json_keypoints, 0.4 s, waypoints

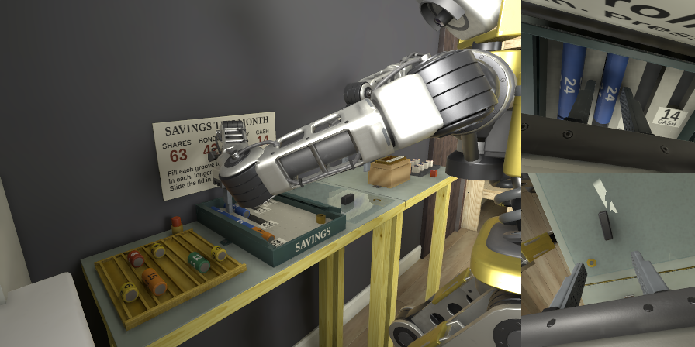R 336 -127 914, 0 0 -100, 100 -10 0, 61. L 541 179 835, 8 -2 -100, -12 -99 1, 34. Base. Camera -47 671 1125, 68 -69 -25, -72 -69 -5
{"right": {"points": [336.3, -126.9, 1034.1, 295.5, -122.8, 914.3, 376.1, -130.6, 913.9]}, "left": {"points": [531.6, 180.6, 954.4, 537.7, 151.5, 835.0, 544.3, 205.5, 834.6]}, "base": [0.0, 0.0, 0.000]}

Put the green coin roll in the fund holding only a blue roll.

{"right": {"points": [336.3, -126.9, 1034.0, 295.5, -122.7, 914.2, 376.2, -130.6, 913.9]}, "left": {"points": [532.1, 179.5, 966.3, 537.6, 148.3, 846.9, 544.9, 207.1, 846.5]}, "base": [-0.2, 0.0, 0.000]}
